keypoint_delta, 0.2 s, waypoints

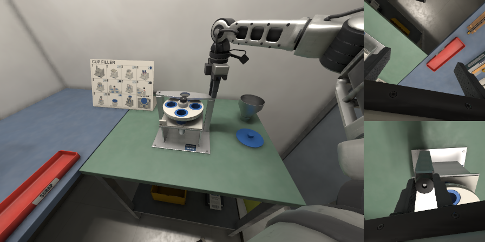R 131 235 468, 1 100 0, 3 0 -100, 29. L -262 -16 77, 0 100 0, -93 0 -37, 110. Base. Head -22 40. Camera 459, 0 64 77, 100 0 0

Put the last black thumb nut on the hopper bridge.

R499501498526500509470500491 L500500499 B500500500
